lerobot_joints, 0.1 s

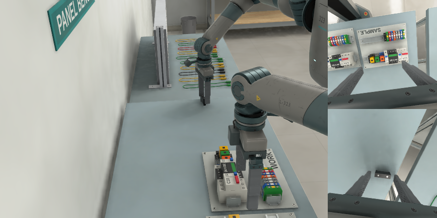R joints 66 92 -106 106 -102 51 15, 338 -619 31, 0 0 -100, 6 -100 0, 76. L joints 96 56 -100 127 89 -84 60, 484 273 247, 0 0 -100, 17 98 0, 128. Torso joints 855. Base. Camera 766 928 834, -13 -87 -47, -98 18 -6
{"right_j1.pos": 65.6, "right_j2.pos": 92.3, "right_j3.pos": -105.8, "right_j4.pos": 106.4, "right_j5.pos": -102.4, "right_j6.pos": 51.4, "right_j7.pos": 15.0, "right_grip.pos": 59, "left_j1.pos": 96.1, "left_j2.pos": 56.3, "left_j3.pos": -100.2, "left_j4.pos": 126.6, "left_j5.pos": 89.4, "left_j6.pos": -83.7, "left_j7.pos": 59.9, "left_grip.pos": 100, "t1.pos": 855.4, "forward.pos": 0.0, "left.pos": 0.0, "turn_left.pos": 0.0}

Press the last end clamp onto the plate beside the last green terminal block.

{"right_j1.pos": 65.0, "right_j2.pos": 91.8, "right_j3.pos": -106.2, "right_j4.pos": 105.9, "right_j5.pos": -102.8, "right_j6.pos": 50.3, "right_j7.pos": 15.4, "right_grip.pos": 59, "left_j1.pos": 96.1, "left_j2.pos": 56.3, "left_j3.pos": -100.2, "left_j4.pos": 126.6, "left_j5.pos": 89.4, "left_j6.pos": -83.7, "left_j7.pos": 60.0, "left_grip.pos": 100, "t1.pos": 855.4, "forward.pos": 0.0, "left.pos": -0.1, "turn_left.pos": 0.0}
